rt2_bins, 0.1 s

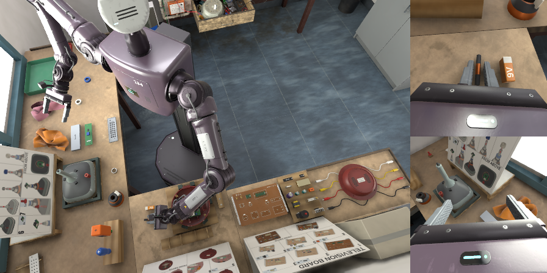R 347 -440 304, 82 7 -57, 9 -100 0, 110. L 516 171 17, 40 -61 -68, -84 -54 0, 20. Base. Camera 444 507 1255, -35 -24 -91, -51 86 -3

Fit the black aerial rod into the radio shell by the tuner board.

0 128 128 128 128 128 128 0 128 128 128 128 128 128 209 128 128 128
